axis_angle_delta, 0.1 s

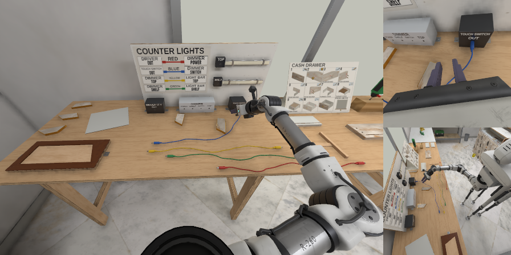R 862 -289 82, 74 23 -63, 29 -96 0, 26. Base. Head -4 41. Camera 254 -6 507, 75 -5 -66, -7 -100 0

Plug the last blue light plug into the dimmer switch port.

position: -1.9 5.1 0.5; rotation: 0.00 0.00 1.00 10.5
base: 0.0 0.0 0.0
